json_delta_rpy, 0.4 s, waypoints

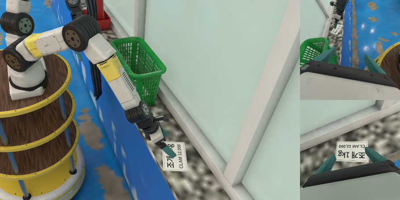R 590 -626 815, 56 -10 -82, -17 -99 0, 110. L 385 -153 1039, 13 -68 -73, -94 16 -31, 110. Camera 126 -1339 1758, 34 69 -64, 92 -40 6

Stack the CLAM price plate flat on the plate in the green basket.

{"right": {"position": {"x": 24.8, "y": -8.2, "z": -31.4}}, "left": {"position": {"x": 0.1, "y": -0.1, "z": 0.0}}}
